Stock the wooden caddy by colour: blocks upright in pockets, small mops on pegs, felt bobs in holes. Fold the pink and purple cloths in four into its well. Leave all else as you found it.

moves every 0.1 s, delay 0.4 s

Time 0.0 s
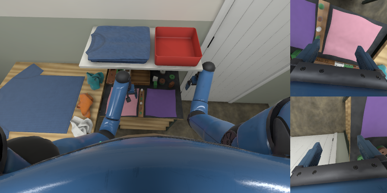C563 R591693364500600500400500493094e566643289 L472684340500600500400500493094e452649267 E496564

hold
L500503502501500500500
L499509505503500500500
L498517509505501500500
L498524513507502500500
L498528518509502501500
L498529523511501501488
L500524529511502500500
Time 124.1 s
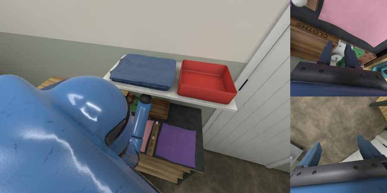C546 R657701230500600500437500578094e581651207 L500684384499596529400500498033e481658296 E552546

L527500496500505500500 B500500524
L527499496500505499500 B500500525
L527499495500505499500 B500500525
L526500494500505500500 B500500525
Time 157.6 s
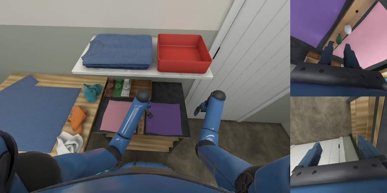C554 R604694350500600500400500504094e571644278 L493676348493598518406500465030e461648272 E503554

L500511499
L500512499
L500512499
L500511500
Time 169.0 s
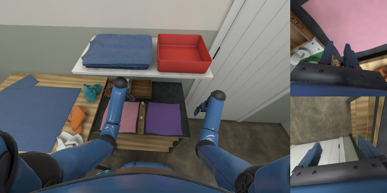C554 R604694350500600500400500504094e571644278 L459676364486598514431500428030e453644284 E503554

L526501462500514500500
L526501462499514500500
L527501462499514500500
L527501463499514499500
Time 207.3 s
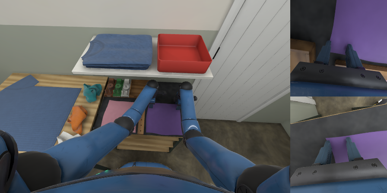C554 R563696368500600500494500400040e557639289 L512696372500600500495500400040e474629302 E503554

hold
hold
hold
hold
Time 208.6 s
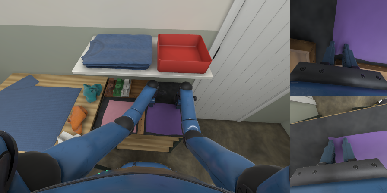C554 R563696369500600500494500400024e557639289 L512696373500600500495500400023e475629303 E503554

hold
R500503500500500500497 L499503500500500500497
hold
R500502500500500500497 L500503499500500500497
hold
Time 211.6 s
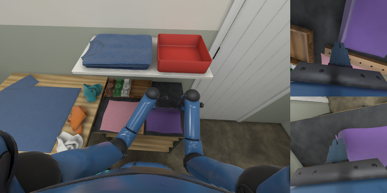C554 R561680354501597524496524403003e556650265 L510680357501597524496524403002e467644278 E503554

hold
hold
hold
R499500497501500500500 L499500497501500500500
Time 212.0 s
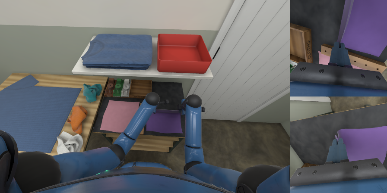C554 R561679349501596529496529404003e556651258 L510679352501596529496529404002e465647273 E503554

R499500494502500500500 L499500494502500500500
R499501491503500499500 L498501491503500500500
R499501488503500499500 L498501489503500500500
R498502487503500500500 L498502486503500500500
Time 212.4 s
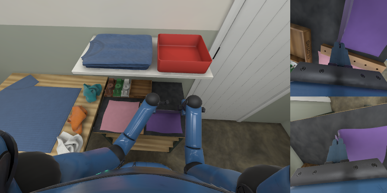C554 R561679349501596529496529404003e556651256 L510679352502596529496529404002e465647272 E503554

R498502486504500500500 L498502485504500500500
R498504485504500500500 L498504486504500500500
R498504485504500500500 L498505486504500500500
R498505486504500500500 L498506486504500500500
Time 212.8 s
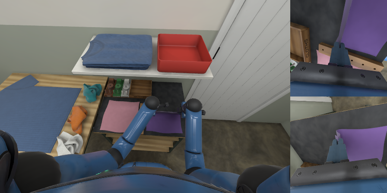C554 R561680345502595533496533406003e555652251 L509680349502595533496533406002e463648268 E503554

R498506487504500500500 L498506486504500500500
R498507487504500499500 L498507487504500499500
R498508487505500499500 L498508488504500499500
R498509488505500500500 L498509488504500500500
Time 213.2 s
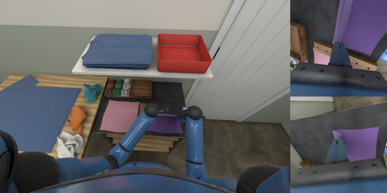C554 R560681338501592539496539408003e555652238 L508682342502592539496539408002e458651259 E503554

R498510489505500500500 L498510488505500500500
R499511489505500500500 L498510490505500500500
R499511490505500500500 L499511491505500500500
R499511492505500500500 L499511492506500500500
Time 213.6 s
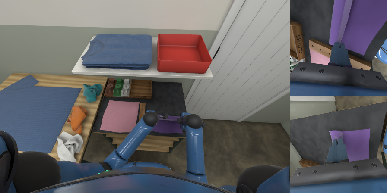C554 R559684333502590544497544410003e554651230 L508684337502590543497544410002e454652254 E503554

R499510494505500499500 L499510494506500499500
R499508496505500499500 L499508496504500499500
R499506498504500500500 L500506498503500500500
R500503499 L500503499502500500500
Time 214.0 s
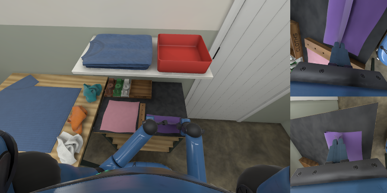C554 R559689329502586550496550414003e554649220 L507689332502587550497550413002e449652249 E503554

R500501500501500500500
R500500500 L500500500
hold
hold
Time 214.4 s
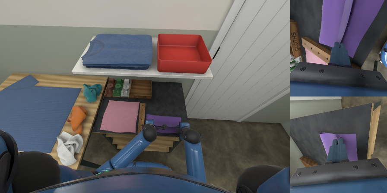C554 R558693327502583556497556417003e554647214 L507693330502583556497556417002e445652245 E503554

R500499499500500500514 L500499500500500500514
R500498499500500500511 L500498499500500500511
L500498499
R500498499500500500515 L500498499500500500517
R500498499 L500498499
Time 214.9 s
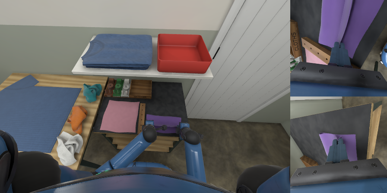C554 R558693327502582557497557418003e554647214 L507693330503583556497556417002e445652245 E503554

R500498499500500500513 L500498499500500500510
R500498499
R500498499 L500498499
R500497498 L500496498
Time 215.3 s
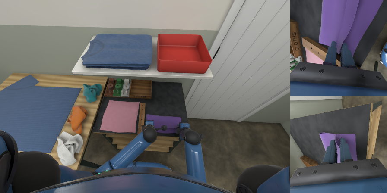C554 R558692326502582556497557418014e554647213 L507692330503583556497556417016e445652245 E503554

R500495497 L500495497
R500492495 L499493495
R499490494500500500503 L499490493500500500503
R499488493 L500488492
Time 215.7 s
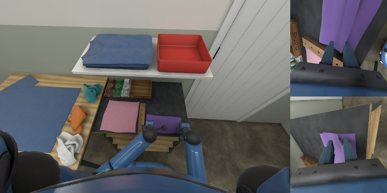C554 R558692326502583556497556418027e554647213 L507692329503583556497556417026e445652245 E503554

R500487492500500500504 L500487492500500500504
R500487491 L499487492
R499487491 L499487491
R499488492 L500488492
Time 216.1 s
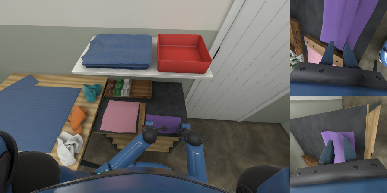C554 R558688323502582556497557418027e554646210 L507688327503583556497556417026e443652244 E503554

R500489493 L500489493
R500491495 L499492495
R500494497 L500494497
R500497498 L500497498
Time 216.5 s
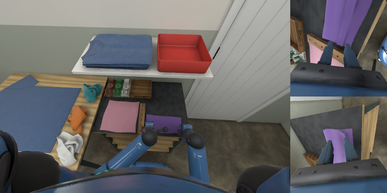C554 R558683320502582557497557418031e553645208 L507683323503583556497556417030e442652244 E503554

hold
R500500500
hold
R501500500500500500503 L500500500500500501503
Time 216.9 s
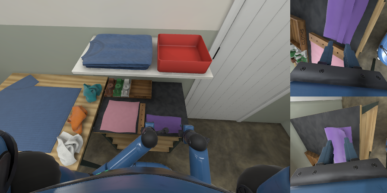C554 R558679318502583556497557418031e553644206 L506679321503583556497556417030e442652244 E503554

R505499501 L501499501499502501500
R510497503499500500500 L503499502498505502507
R517496505 L505499503497507504500
R523496506498500500505 L506499503496510505506
R527495506497500500500 L507499504495512506500
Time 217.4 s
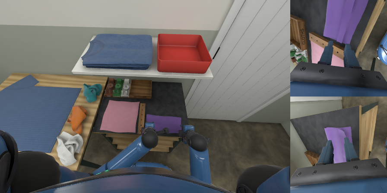C554 R559679317502583556497556418031e553644206 L507679321502583556496556417030e442652244 E503554

R530494507497500500500 L507498505495513506504
R531494507 L507498504495513507500
R530494507498500500503 L508498504495513507505
R530494507497500500500 L508498504494513507500
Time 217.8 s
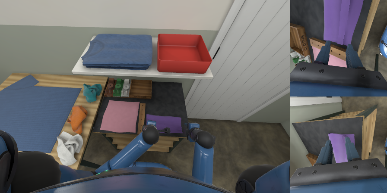C554 R568677320502584554497554416036e547647214 L509678322504586550480550416042e446652247 E503554

R530494508497500500500 L507498504494513507504
R528494507 L507498504495513506500
R525495506498501500500 L507498505495513506504
R519496504 L507499504494513507500
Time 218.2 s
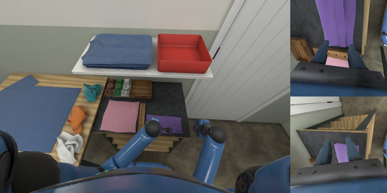C554 R580674323502586552497552414039e546649223 L512678324504590543461541418051e451652250 E503554

R513497503498500499500 L507499503494514507504
R507498501 L507500503495514505500
L508502504496514504504
R500499500 L509504503496515503500
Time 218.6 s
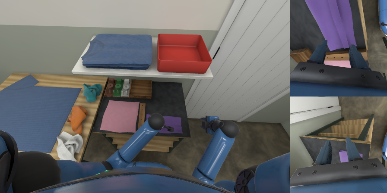C554 R592672326501587549496549413039e550652235 L515677326503594535441530425059e457651256 E503554

L509505502495515502504
L509505502495515502500
L510505503496515503504
L509506503496515503500
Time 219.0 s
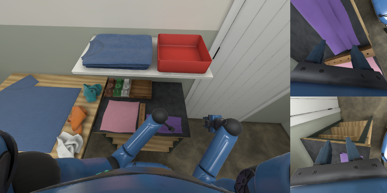C554 R594672326502588548497548412039e552652238 L519678328502596527424519438067e462650261 E503554

L509505502496514502503
L509505502496514502500
L509505502495515502504
L509505502495515502500
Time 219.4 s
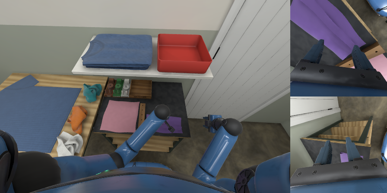C554 R594672327502588548497548412039e552652238 L523680329504598519411512456075e465649265 E503554

L509505503496515502504
L509505502496515503500
L509505502496515503503
L508505502496514502500
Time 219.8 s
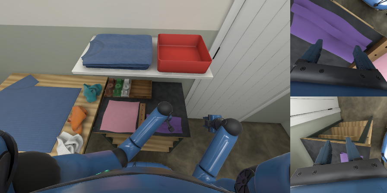C554 R594671327502588548497548412039e552652238 L527683330504599511403507476082e469647269 E503554

L507504502496512501500
R500500500 L505502501497509501500
L503502501498506501500
L502501500499503501500
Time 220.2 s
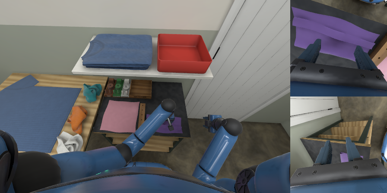C554 R594672327502588548497548412039e552652238 L531685331502600504400502499089e474644273 E503554

L501500500500501500500
hold
hold
L500504500
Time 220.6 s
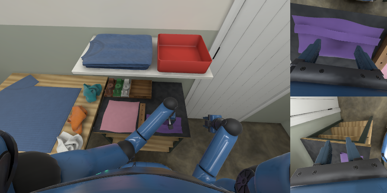C554 R594672327502588548497548412039e552652238 L533687332500600500401500511089e476642276 E503554

L500510499
L500512499
L500511499
L499511499
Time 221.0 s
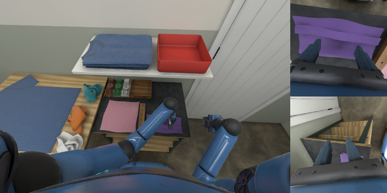C554 R594672327502588548497548412039e552652238 L533687332500600500401500512089e477642276 E503554

L499511499
L500508499
L500505499
L500503499
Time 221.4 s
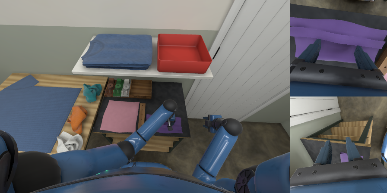C554 R594672327502588548497548412039e552652238 L533692331500600500401500512089e476643276 E503554

L500502499
L499501497
L499500494
L499500492
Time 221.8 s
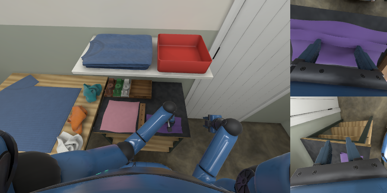C554 R594672327502588548497548412039e552652238 L533695331500600500401500512089e476643275 E503554

L499500492
L499500492
L499500493
L499500496
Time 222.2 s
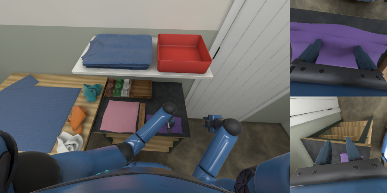C554 R594672327502588548497548412039e552652238 L532696329500600500401500512089e475644274 E503554

hold
hold
L501500503
L501500506
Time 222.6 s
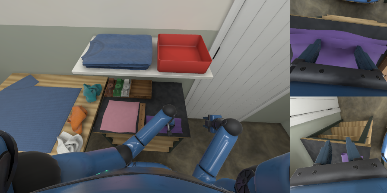C554 R594672327502588548497548412039e552652238 L532696326500600500401500512089e474645272 E503554

L501500508
L501500507
L501499507
L501499507
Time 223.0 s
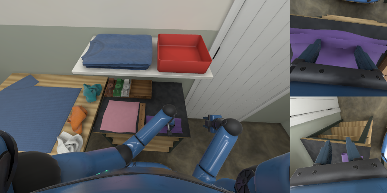C554 R594672327502588548497548412039e552652238 L532696327500600500401500512089e474645272 E503554

L500496505
L500493502
L500491502
L500492502
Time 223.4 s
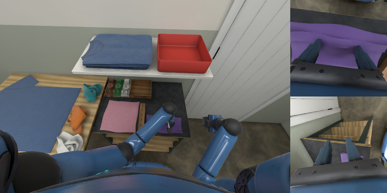C554 R594672327502588548497548412039e552652238 L533696330500600500401500512089e475643275 E503554

L501494505
L501497507
L501499508
L501499508
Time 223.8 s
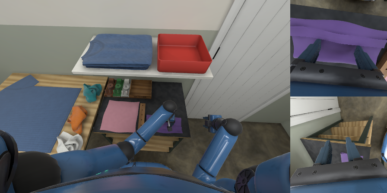C554 R594672327502588548497548412039e552652238 L533693331500600500401500512089e476643275 E503554

L501499509
L501500508
L501500505
hold
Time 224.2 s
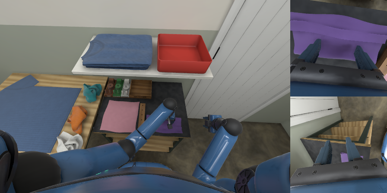C554 R594672327502588548497548412039e552652238 L533692335500600500401500512089e477641278 E503554

hold
hold
L500501498
L500504497
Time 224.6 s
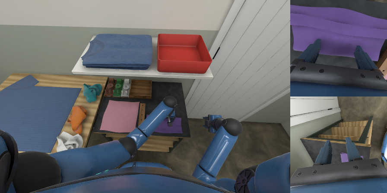C554 R594672327502588548497548412039e552652238 L533692337500600500401500512089e478640280 E503554

L499505496
L499505496
L500504496
L500504496
L500504496
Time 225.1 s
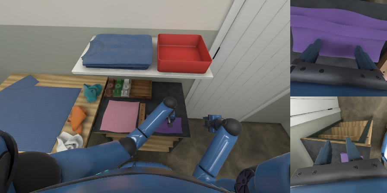C554 R594672327502588548497548412039e552652238 L533693336500600500401500512089e478641279 E503554

L499504496
L499503497
L500501497
L500500497
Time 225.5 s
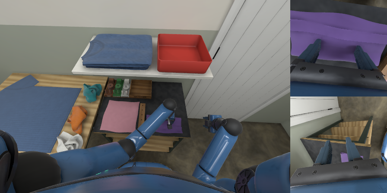C554 R594672327502588548497548412039e552652238 L533695335500600500401500512089e477642278 E503554

L499500497
L499499497
L500499497
L500498498
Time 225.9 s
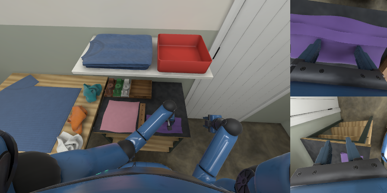C554 R594672327502588548497548412039e552652238 L533696333500600500401500512089e476642277 E503554

L500496498
L500495498
L500496497
L499496497
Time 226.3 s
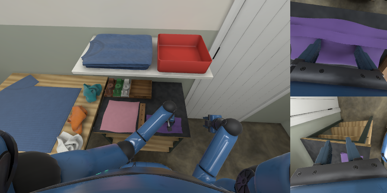C554 R594672327502588548497548412039e552652238 L533696332500600500401500512089e476643276 E503554

L499496497
L499497497
L500498496
L500498496
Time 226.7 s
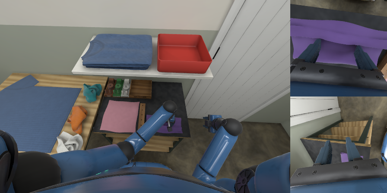C554 R594672327502588548497548412039e552652238 L533694331500600500401500512089e476643275 E503554

L499498496
L499498495
L499498495
L500499496
